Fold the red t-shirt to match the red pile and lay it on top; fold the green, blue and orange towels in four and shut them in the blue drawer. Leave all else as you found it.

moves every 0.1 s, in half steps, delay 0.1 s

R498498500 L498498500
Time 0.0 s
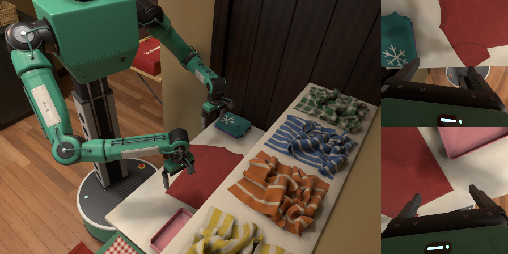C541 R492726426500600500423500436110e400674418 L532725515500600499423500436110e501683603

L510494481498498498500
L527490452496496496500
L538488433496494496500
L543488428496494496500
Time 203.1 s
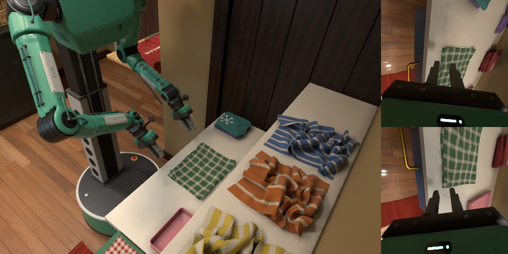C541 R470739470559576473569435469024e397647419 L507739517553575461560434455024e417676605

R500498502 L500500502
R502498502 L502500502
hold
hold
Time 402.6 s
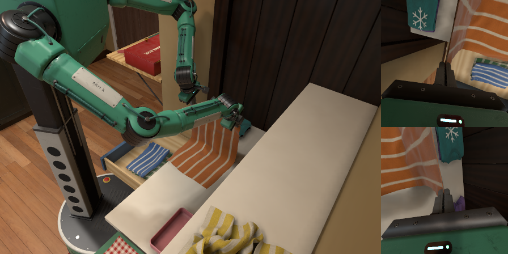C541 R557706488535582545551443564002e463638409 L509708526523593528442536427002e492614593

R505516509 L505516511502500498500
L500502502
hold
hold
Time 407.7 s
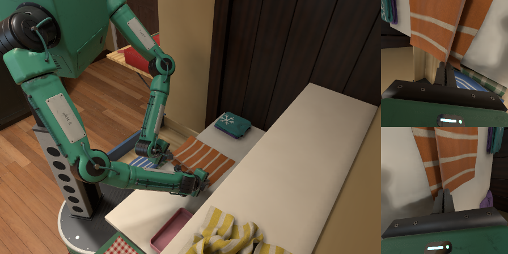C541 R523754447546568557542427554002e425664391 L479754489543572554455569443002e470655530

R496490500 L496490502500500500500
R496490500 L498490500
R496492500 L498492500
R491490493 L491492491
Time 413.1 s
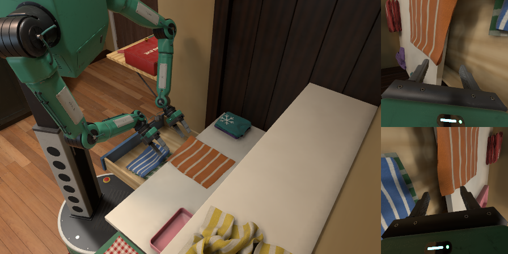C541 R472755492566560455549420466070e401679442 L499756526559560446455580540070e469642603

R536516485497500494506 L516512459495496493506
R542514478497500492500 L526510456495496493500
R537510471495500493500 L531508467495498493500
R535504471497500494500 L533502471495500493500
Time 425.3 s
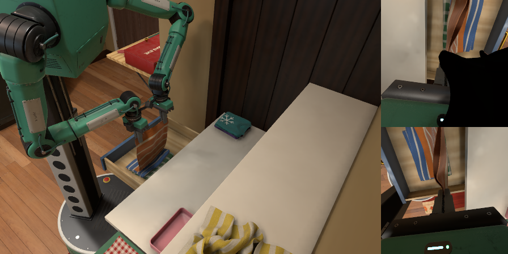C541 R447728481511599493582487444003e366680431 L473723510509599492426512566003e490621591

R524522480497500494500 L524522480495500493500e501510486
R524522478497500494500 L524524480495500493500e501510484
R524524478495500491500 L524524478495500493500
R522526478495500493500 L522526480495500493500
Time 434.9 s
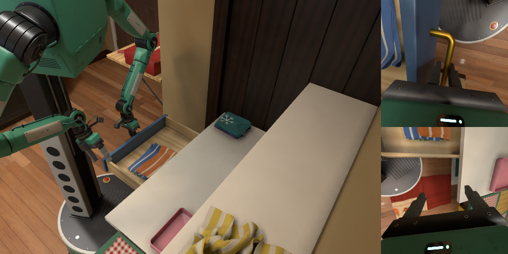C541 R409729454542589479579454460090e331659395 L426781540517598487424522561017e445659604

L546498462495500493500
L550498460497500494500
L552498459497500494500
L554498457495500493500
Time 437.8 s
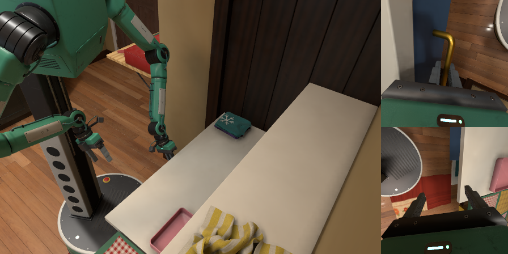C541 R409729454542589479579454460090e331659394 L483781495539587469432550554017e461663574

L491488505
L481472512
L476454520
L470438525
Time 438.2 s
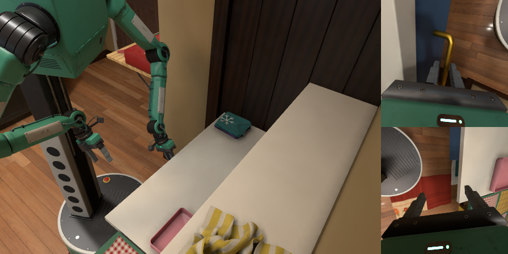C541 R410729453542589480579454460090e331659394 L481776497539587469433550554024e462661580

L463430529500500500526e511468559
L463436527498500500500e507470555
L466446525e498478548
L468448523498500498500e494480546
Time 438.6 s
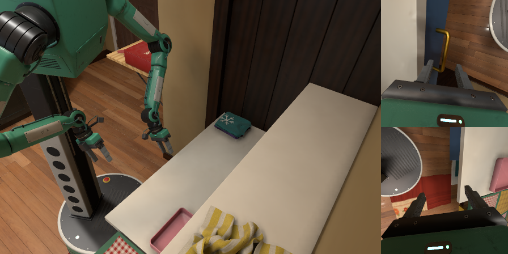C541 R409729454542589479579454460090e331659394 L472761503539586468432550554050e463654592

L470448523498500496500e492482541
L468450525498500496500e492482541
L470450523498500498540
L481444514496502496540
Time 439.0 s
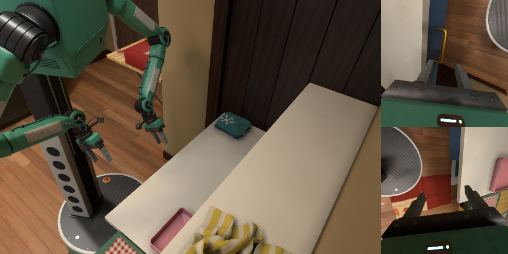C541 R409729454542589479579454460090e331659394 L467751508541585468433552553050e462650601

L490438503495504493540
L494436499495502493530
L496438500495502491500
L496438500493504491500e502476524
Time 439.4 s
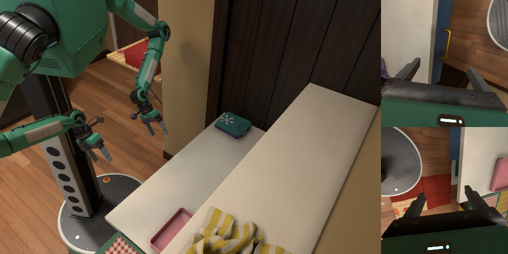C541 R409729454542589479579454460090e331659394 L465737509544582464437557552110e461646608

L496442500493504493500
L498464500
L498488500500500498500
L498498500
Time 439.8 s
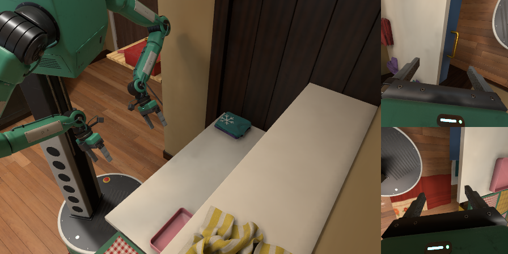C541 R409729454542589479579454460090e331659395 L464728509547579460440561551110e461642611

hold
hold
hold
hold
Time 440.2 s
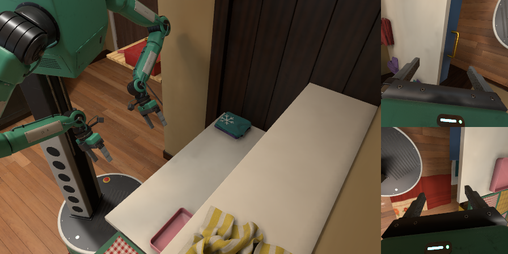C541 R409729454542589479579454460090e331659395 L464728509547579460440561551110e461642611

L498500500
hold
hold
hold
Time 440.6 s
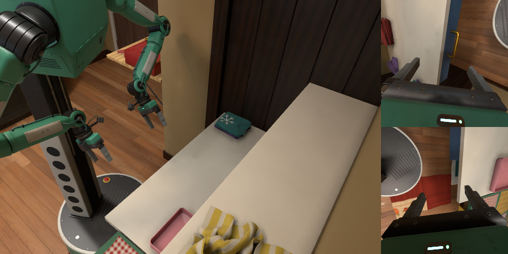C541 R409729454542589479579454460090e331659395 L464728509547579460440561551110e461642611

done
